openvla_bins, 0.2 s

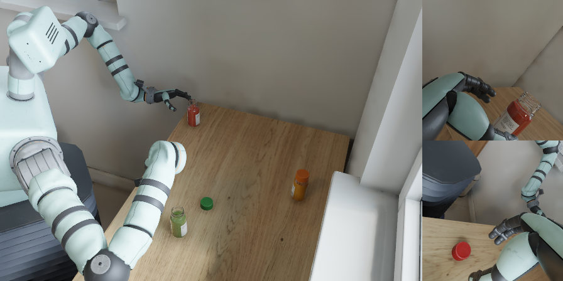R -155 118 1177, 0 75 66, -42 -60 68, 55, tips 13 5 104, 18 73 106, 3 73 105. L -105 -130 1534, 65 59 -47, -75 44 -49, 62, tips 13 -2 104, 18 -77 105, 3 -76 105. Camera 997, 0 -74 -67

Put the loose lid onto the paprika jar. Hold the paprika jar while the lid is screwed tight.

117 137 154 128 121 121 175 128 128 128 128 128 128 128 128 128 132 127 129 128 127 127 198 128 128 128 128 128 128 128 128 128
